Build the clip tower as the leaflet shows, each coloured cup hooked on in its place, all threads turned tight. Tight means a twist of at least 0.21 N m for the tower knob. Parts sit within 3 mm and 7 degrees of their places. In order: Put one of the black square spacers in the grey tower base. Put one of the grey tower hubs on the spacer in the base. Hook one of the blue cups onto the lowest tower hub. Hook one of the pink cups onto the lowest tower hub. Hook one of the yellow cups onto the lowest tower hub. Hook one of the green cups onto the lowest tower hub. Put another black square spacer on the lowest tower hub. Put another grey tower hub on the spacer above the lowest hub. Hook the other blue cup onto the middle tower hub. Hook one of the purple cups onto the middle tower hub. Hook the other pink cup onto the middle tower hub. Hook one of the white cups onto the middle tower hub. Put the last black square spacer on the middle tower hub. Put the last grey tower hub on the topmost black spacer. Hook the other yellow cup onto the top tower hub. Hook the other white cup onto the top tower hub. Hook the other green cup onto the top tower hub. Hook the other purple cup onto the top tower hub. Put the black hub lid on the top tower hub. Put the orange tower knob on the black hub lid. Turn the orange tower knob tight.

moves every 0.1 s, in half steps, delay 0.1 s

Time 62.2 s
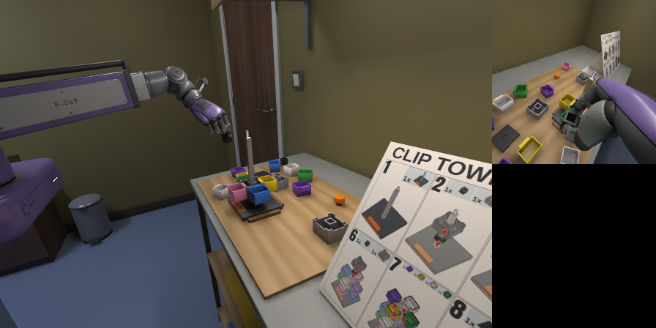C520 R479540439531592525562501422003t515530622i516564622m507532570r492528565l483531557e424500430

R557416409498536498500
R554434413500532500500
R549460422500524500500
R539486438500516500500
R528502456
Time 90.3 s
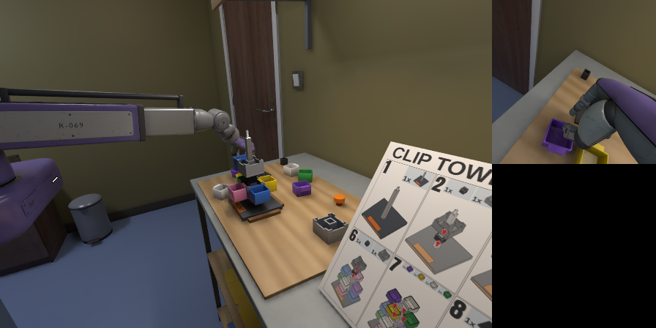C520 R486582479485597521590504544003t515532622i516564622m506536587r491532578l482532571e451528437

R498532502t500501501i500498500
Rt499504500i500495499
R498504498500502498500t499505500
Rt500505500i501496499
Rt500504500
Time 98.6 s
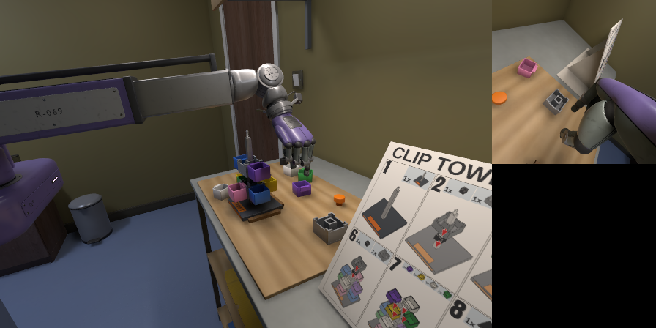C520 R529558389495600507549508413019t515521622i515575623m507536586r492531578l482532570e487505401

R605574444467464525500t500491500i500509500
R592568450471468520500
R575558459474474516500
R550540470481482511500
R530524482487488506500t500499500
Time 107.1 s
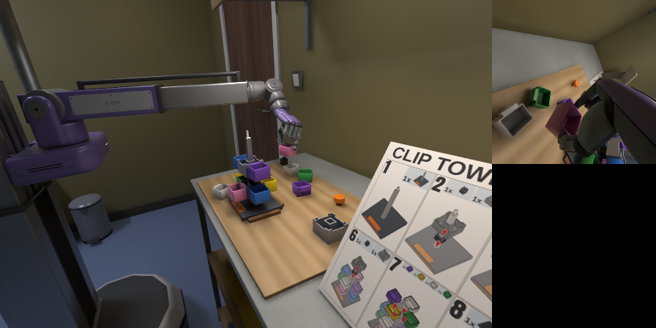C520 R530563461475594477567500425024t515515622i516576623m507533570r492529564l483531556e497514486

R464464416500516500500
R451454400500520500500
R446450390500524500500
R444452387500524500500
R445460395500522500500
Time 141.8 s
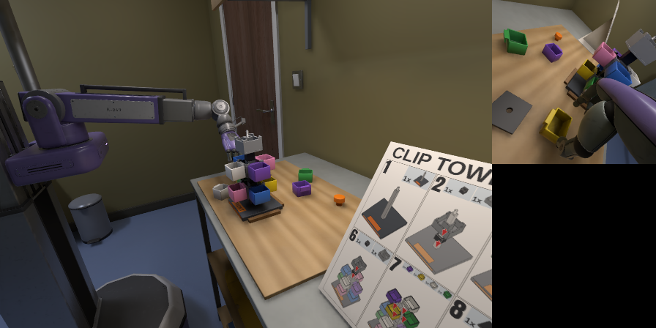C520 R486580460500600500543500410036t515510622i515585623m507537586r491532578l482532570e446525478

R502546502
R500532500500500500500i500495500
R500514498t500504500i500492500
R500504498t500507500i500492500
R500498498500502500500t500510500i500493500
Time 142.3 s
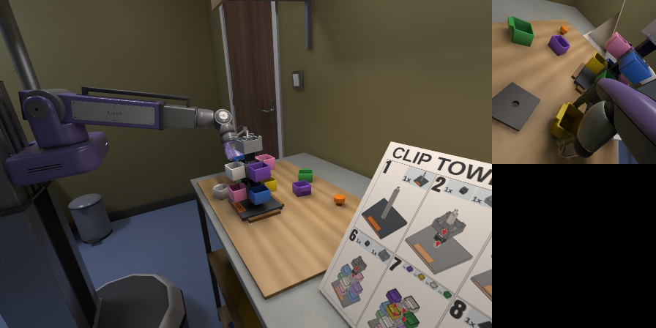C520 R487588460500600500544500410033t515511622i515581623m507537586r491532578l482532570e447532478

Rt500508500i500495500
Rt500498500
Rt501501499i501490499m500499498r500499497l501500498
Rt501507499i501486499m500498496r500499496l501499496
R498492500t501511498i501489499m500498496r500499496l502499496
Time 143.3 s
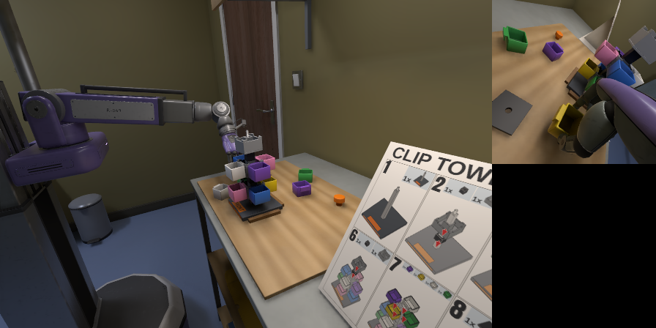C520 R485578458500600500544500410025t515515622i515575623m507533579r492530572l484530562e446526477

R460388435502496500500i501487499m500499496r500499496
R459388427500496502500m500499496r500499496l500501498
R462392420500496502500m500499496r500500496
R467396412
R476404404498498500500m500500497r500500496l500500499
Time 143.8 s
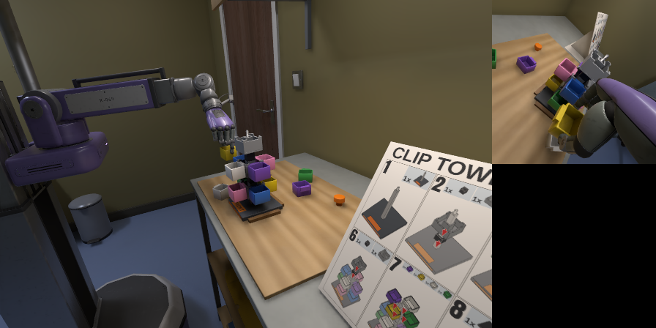C520 R477553442500600502546502411024t515515622i515575623m507532573r492529567l483531558e437505464

R485414393
R498428389
R513440389
R525458404498502498500
R532476423
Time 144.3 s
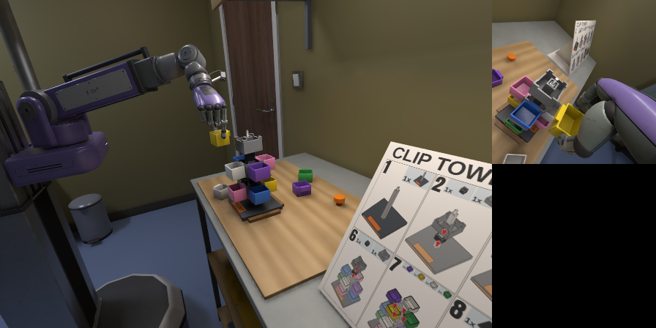C520 R475536419499600502547502412024t515515622i515575623m507532570r492528565l483531556e435489444

R532496453
R527510480
R518512495
hold
hold
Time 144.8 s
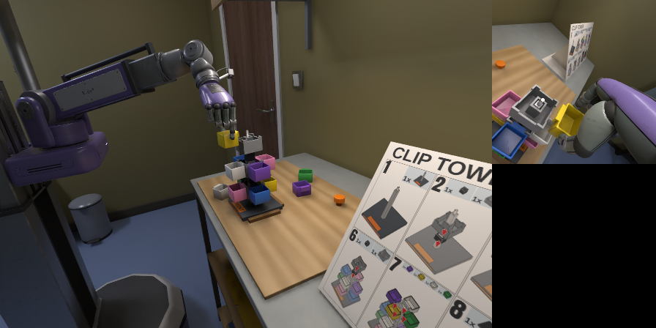C520 R482535408500600501546501411024t515515622i515575623m507532570r492528565l483531556e442488435

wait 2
R502502502
R507504503
R509508505500500498500
R509512507
R507516505
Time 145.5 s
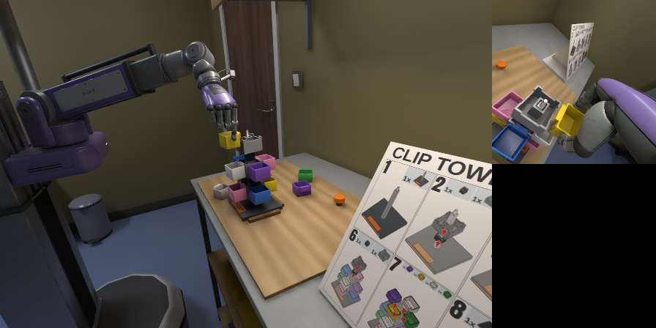C520 R483536409500600501546500411024t515515622i515575623m507532570r492528565l483531556e443489436

R502518502
R500518500
R498514500
R498510500
R498508500
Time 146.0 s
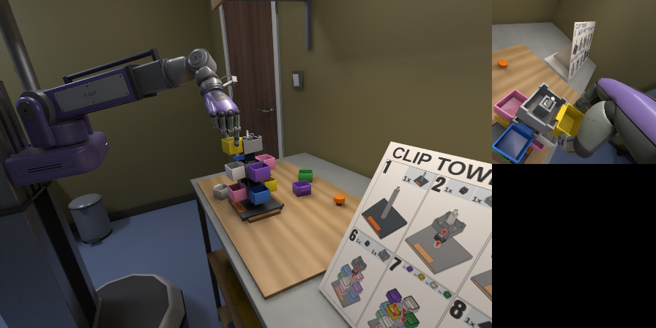C520 R484539409501600501546500411024t515515622i515575623m507532570r492528565l483531556e443493436

hold
R500502500
hold
hold
hold
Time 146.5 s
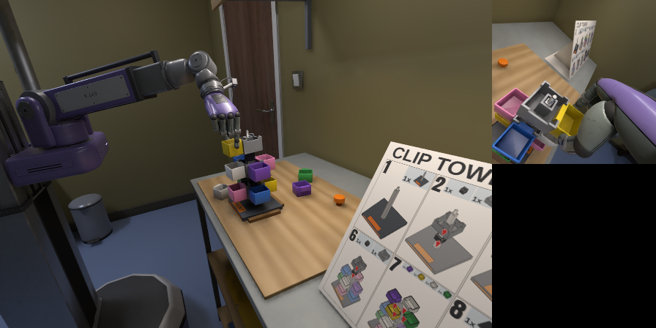C520 R484541409501600501546500411024t515515622i515575623m507532570r492528565l483531556e443494436

Rt500506499i501493499
R500496500t501500500i500499500r500500501
Rt500499500i500501500r500500501
Rt500499500r500500499
Rt500499500i500501500r500500499
R498496500t500499500
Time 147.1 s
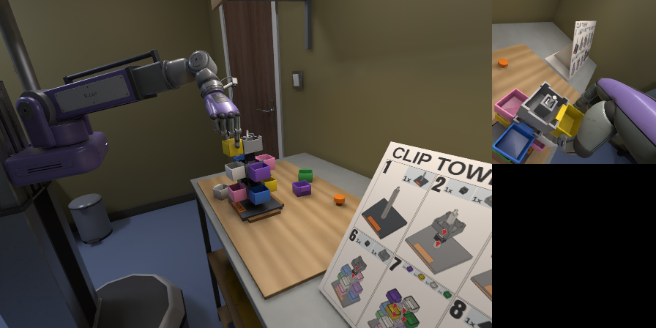C520 R484541409501600501546500411026t515513622i515577623m507532570r492528566l483531557e443494436

R498482500t500495500i500505500m500500501r500500501
R496466501t500493500i500509500m500501508r500500503l500499505
R492456499500504500500m500502511r499502506l500500508
R480458501500512500500t500499500i500504500m499503512r499502506l500500506
R458480506498532498500t500502500m499503508r500502505l499502509
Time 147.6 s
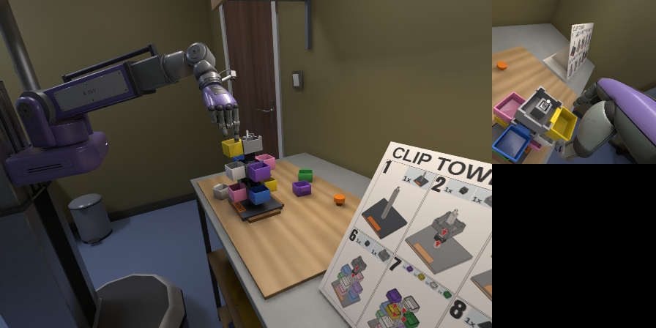C520 R483535409501600501545500411038t515506622i515586623m507533579r492529571l483530562e443490437

R437504515498550500500t500503500i500499500m500502505r500501503
R432540530498566500500t500503500r500501503
R437570543498574502500m500501502r500501503
R456600561500580502500l501501502
R472616573500580502500
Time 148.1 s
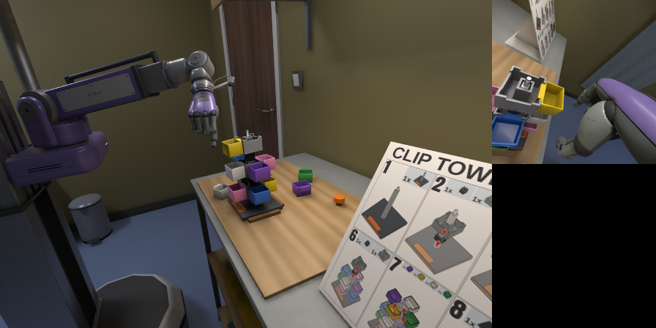C520 R470542416501600499500499400036t515510622i515585623m506536586r492531577l482532569e440493445

R485624579502576502500
R491624578502570502500
R494610570502562502500
R496590557502550502500
R498564541502536502500
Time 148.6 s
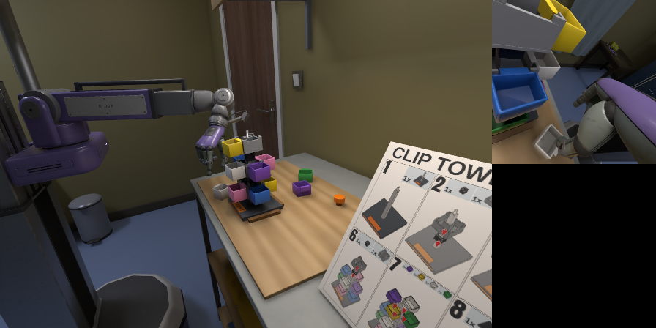C520 R467569433501600498445499416035t515510622i515585623m506536586r492532578l482532570e452516458

R497540525502522500500
R497518510502512500500
R499506504
hold
hold
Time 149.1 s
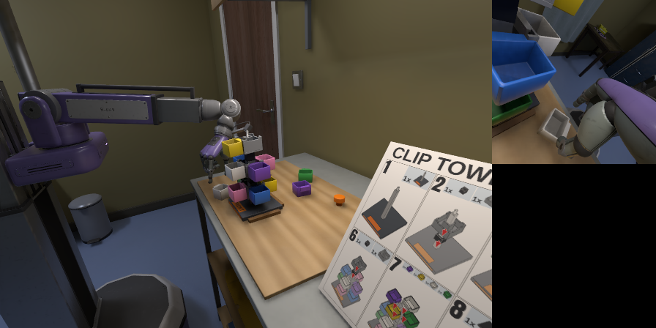C520 R467577438501600499434500425035t515510622i515585623m506536586r492532578l482532570e457524461

hold
R501510496
R503522495500498500500
R505540493
R503550495502498502500
R501544496
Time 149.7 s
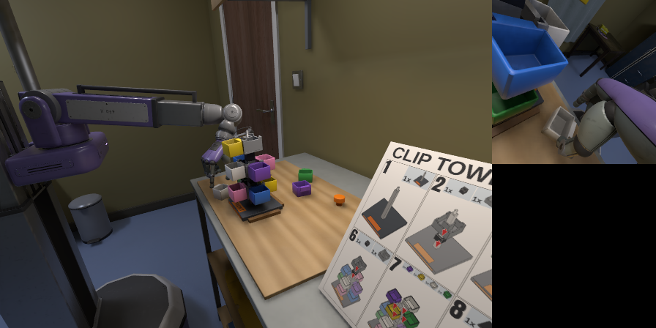C520 R468582437500600499435500424035t515510622i515585623m506536586r492532578l482532570e458527460

R500530498i500495500
R500514500t500504500i500492500
Rt500507500i500492500
R498500500500502500500t500510500i500493500
Rt500501500i500498500
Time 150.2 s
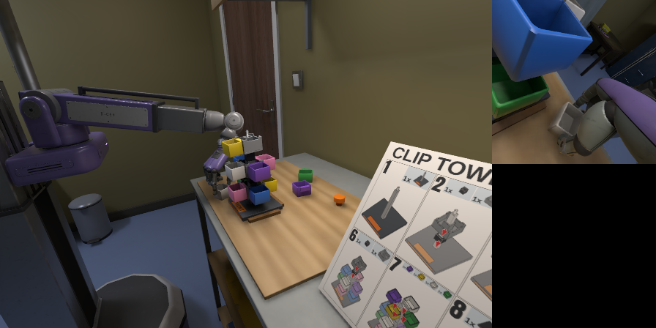C520 R468588437500600500435500424029t515514622i515578623m506536586r492532578l482532570e459533460

Rt500501499i500493500m500500499r500499499l500500499
Rt501506498i501488499m500498496r500499496l501499497
Rt501510498i501487499l502499496
R500492500i501489499m500498496r500499496l502499496
R500478500t500513498i501487499m500498496r500499496l502500496
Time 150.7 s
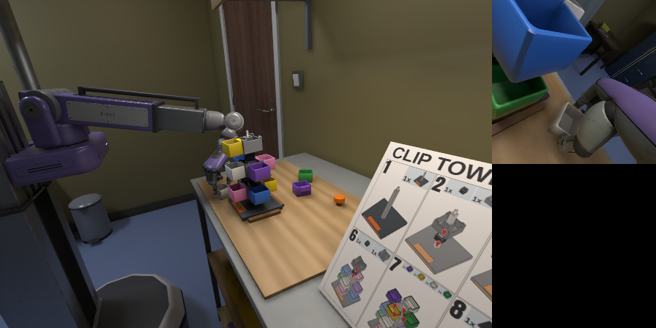C520 R468588437500600500434500425025t515515622i515575623m506534583r492531575l483531567e459533460

R505458503500494498500m500498496r500499496l501499496
R516438512500486498500m500499496r500499496l501499496
R532420524500472500500m500499496r500499496l501499496
R551406535502456500500t501513498m500499496r500499496
R564398541502444500500m500499496r500499496
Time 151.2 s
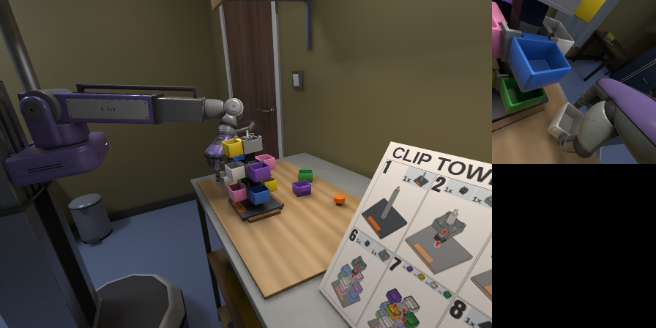C520 R472575440500600501444500417024t515515622i515575623m507532577r492529569l484530560e459524462

R576392538502436498500m500499496r500499496l500501499
R582394521502432498500
R587396498502432498500m500500497r499500496l500501499
R587402474500432498500
R587408447498434498500
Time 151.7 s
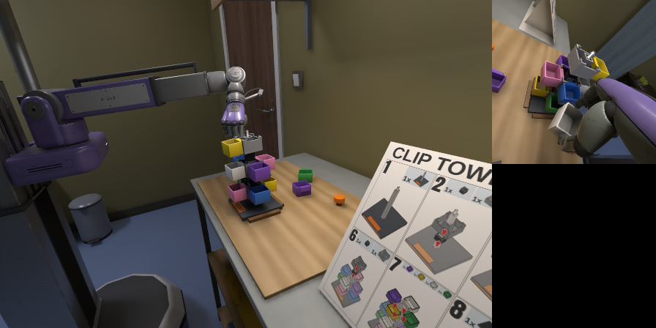C520 R491550445499600502494502400024t515515622i515575623m507531572r492528565l483531557e464503470

R579422428497440496500m500501498
R569434417499446496500
R553452420499454496500
R536470426497464496500
R516488443497476496500
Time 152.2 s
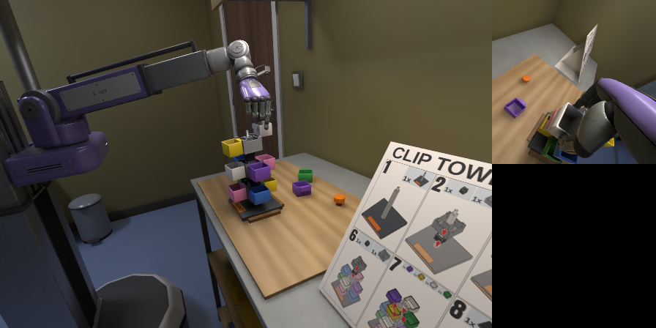C520 R507535430499600502535502406024t515515622i515575623m507532569r492528565l483531557e469488455

R499504462
R491510481500494498500
hold
hold
hold
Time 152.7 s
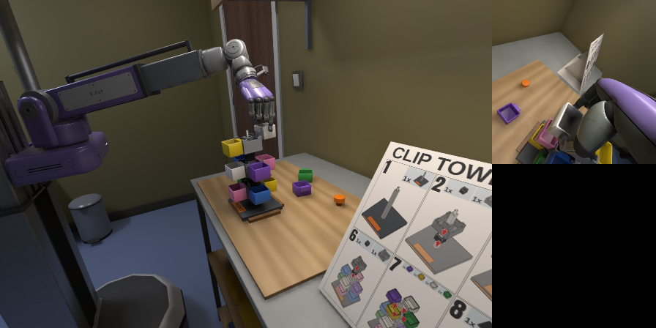C520 R508535422501600501546500411024t515515622i515575623m507532569r492528565l483531557e467488447

R497502496
R493504495
R491510491498500500500
R489512493
R491516495498502500500
R496516499
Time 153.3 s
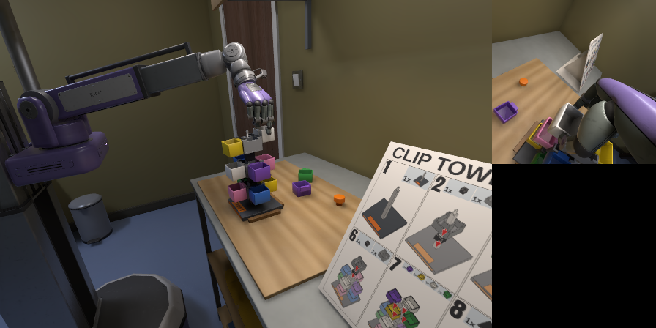C520 R507537421500600500546500411024t515515622i515575623m507532569r492528565l483531557e466490446

R498516498
R500514500
R498512500
R498508500
R498504500
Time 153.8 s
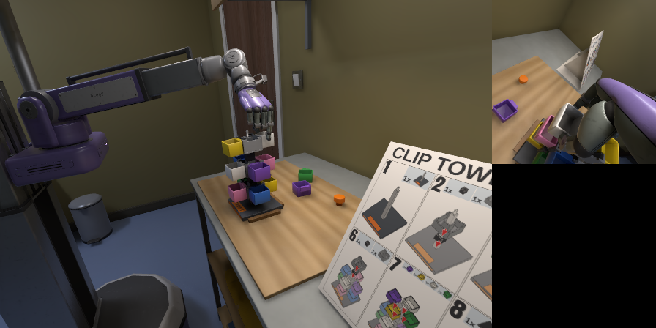C520 R507541421500600499545499411024t515515622i515575623m507532569r492528565l483531557e466493446

hold
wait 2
Rt501506499i501493499r500500499
R498496498t499500500i499500500r500500501l501500500
Rt500499500i500501500r499500500l499500500
Rt500499500r500500499l499500500
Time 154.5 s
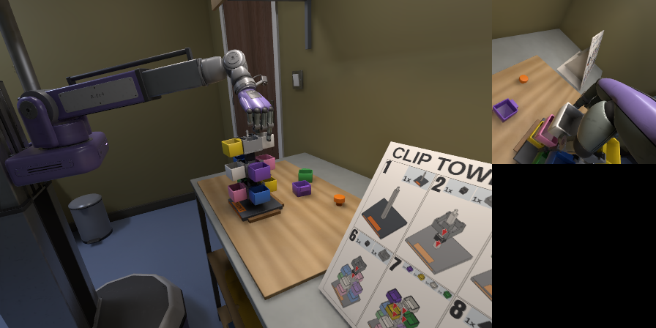C520 R507541421500600499545499411025t515514622i515576623m507532569r492528565l483531557e466494446

Rt500499500i501500500r500500499l501500500
R500496500t500498500l501500500
R500486500t500495500i500504500m500500501r500500501l501500501
R500472500t500493499i500509499m500500503r500501505l500499505
R500460502500498500500t501494500i500509499m500502511r500501506l500500508
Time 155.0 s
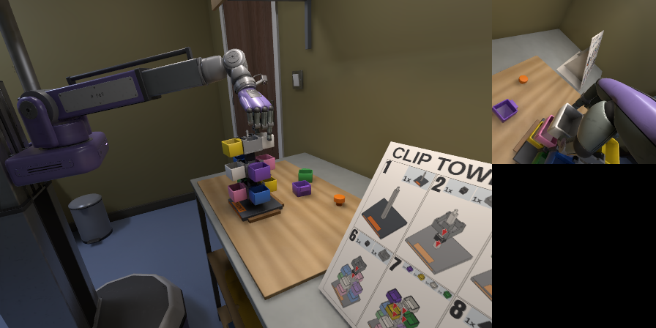C520 R507541421500600499545499411028t514512622i515577623m507532569r492528565l483531556e466493446

R505460505500496500500t500498500m500502509l500500506
R519478518498490500500t500501500i500501500m500503509r500501503l500502508
R535502531498484500500i500499500m499503509r499502507l500502508
R555532549498474502500t500502500
R571552561500464502500t500505500i500494500m500501503r499501502l500501503
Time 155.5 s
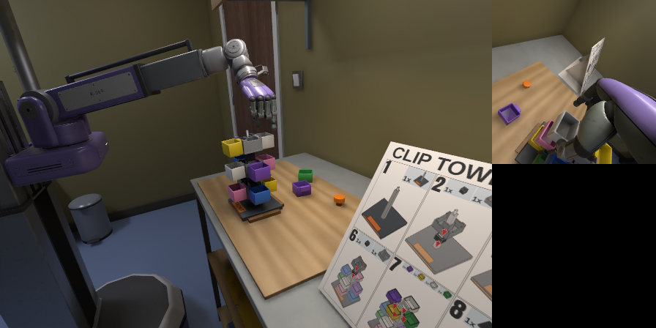C520 R510534424500600499550499414039t515507622i515586623m507535583r492530574l482531567e468488448

R578570568500458502500t500503500i500499500m500500501r500500501l500501501
R576582568500456500500i500501500
R572590567502454500500
R570596565502454498500
R565598559504454497500
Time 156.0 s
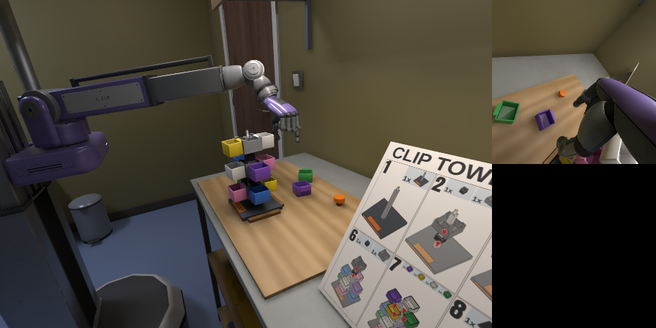C520 R528551439498600498576500435035t515510622i515585623m506536587r491531579l482532570e480502456

R560596556504456497500
R549584550504460497500
R540568541502468498500
R526548527502478498500
R517530518502486498500
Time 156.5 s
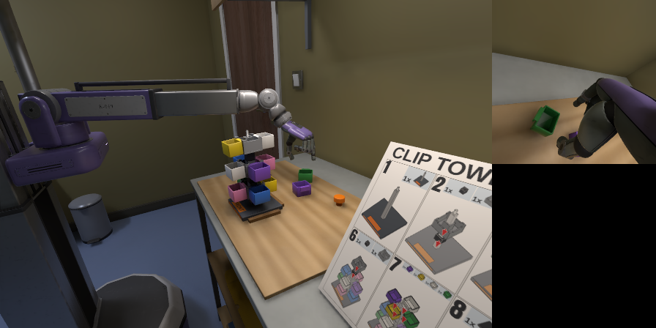C520 R542573452499600499593500463035t515510622i515585623m506536587r491531579l482532570e490520459

R507514507
hold
hold
hold
hold
hold
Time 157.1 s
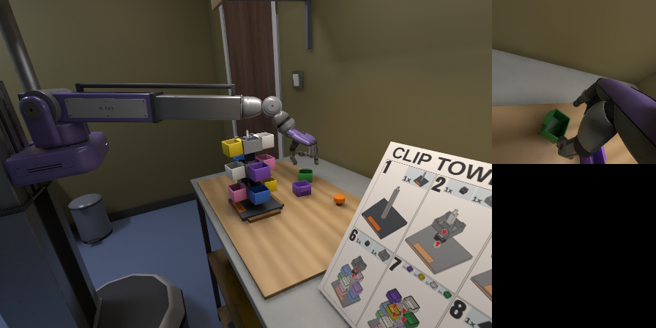C520 R544577454500600500595500469035t515510622i515585623m506536587r491531579l482532570e492524459

R498508502
R499520506500498500500
R499538506
R501546504502498500500
R500542502502498500500
R498530500i499495500
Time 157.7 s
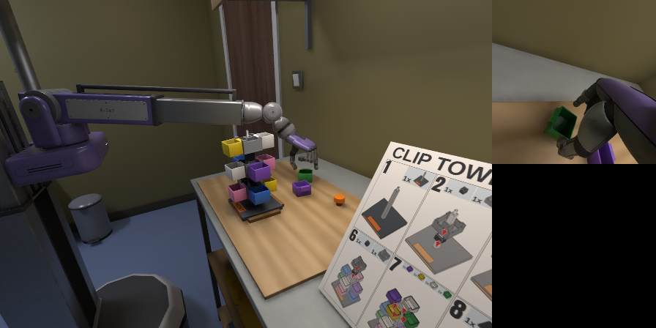C520 R545584455500600500595500470035t515510622i515585623m506536587r491531579l482532570e492530460

R498514500500500500500t500504500i499492500
Rt500507500
Rt500510500i500493500
Rt500508500i500494500
Rt501498500i501495500r500500499
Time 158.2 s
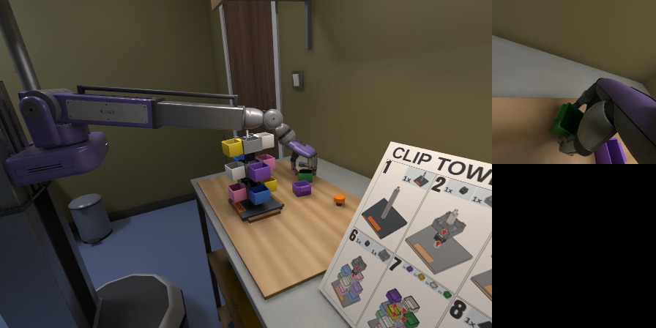C520 R545588456500600500596500471027t515516622i515578623m506536586r491531579l482532570e492534460

Rt501502499i501490500m500499497r500499497l501499498
Rt501508498i502486499m500498496r500499496l502499496
R498490498t501511498i501489499m500498496r500499496
R498478500t501515497i501486498m500498496r500499496l502499496
R497460490500498500500m501498496r500499496l501499496
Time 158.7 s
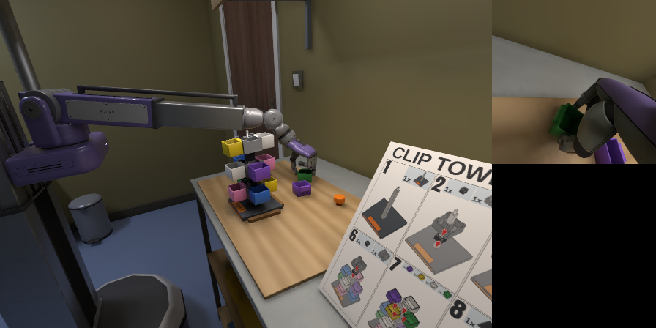C520 R545588456500600500596500471025t515515622i516575623m506534583r491530575l483531567e492533460

R495444477500492500500t500513498m501499496r500499496l501499496
R491430451500484500500m500499496r500499496l501499496
R485420425502474500500m500499496r500499496l501500497
R480414404502468500500m500499496r500499496l501500497
R477412394502464500500t501513498m500499496r500499496
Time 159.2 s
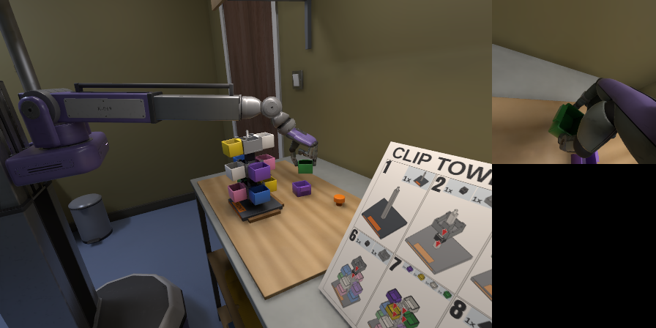C520 R543574448500600500598500480024t515515622i515575623m507532577r492529570l484530560e490522450

R471412393500464500500m500500496r500499496l500501498
R465414396500464500500
R453416398500464500500
R442416401500464500500m500501498r500501498
R429420411500464500500
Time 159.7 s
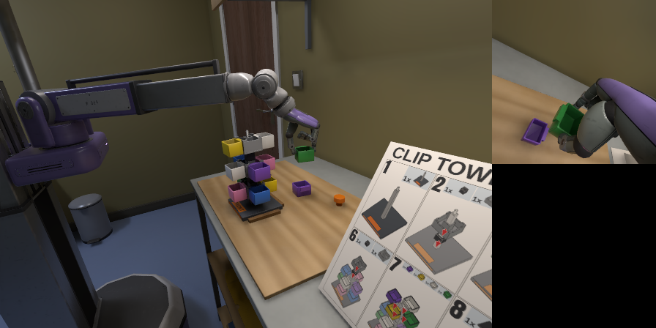C520 R536554423500600501600500509023t515515622i515575623m507532572r492528566l484531557e484504422

R416424421500466500500
R404432433500470500500r500501497
R395438444498472500500
R401454459498476500500
R413470474500480500500
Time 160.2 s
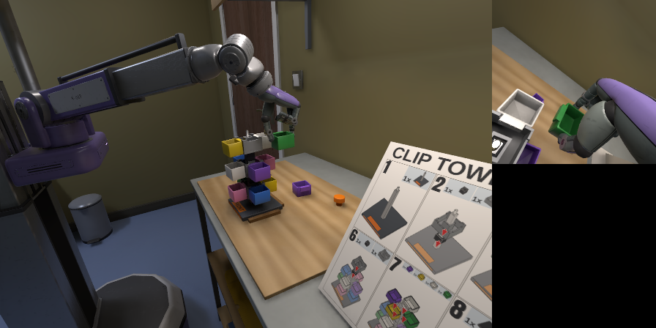C520 R516537404501600500593499535024t515515622i515575623m507533570r492529565l483531557e468490400

R434490489500488500500
R456504504500494502500
R477510509
R493506507500498502500
R498502502
